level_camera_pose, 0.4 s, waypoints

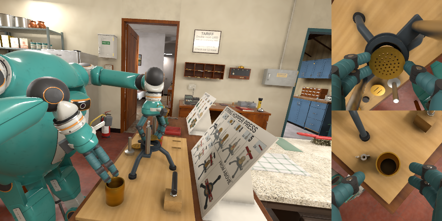R -150 264 396, 36 88 30, 63 0 -77, 67, tips 0 -42 146, 12 41 147, -12 41 147. L -41 246 603, 0 100 0, -82 0 -58, 47, tips 0 34 145, 12 -31 146, -12 -30 146. Base. Camera 395, 2 22 97, 100 -7 0
R462566349536588530563500423067t500500500i500500500m500500500 L490562401500600500418500442047t500500500i500500500m500500500 B500500500

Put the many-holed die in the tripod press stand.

R462566349537588530563500423067 L489565401500600500418500442032t500493499i500506499m500505499
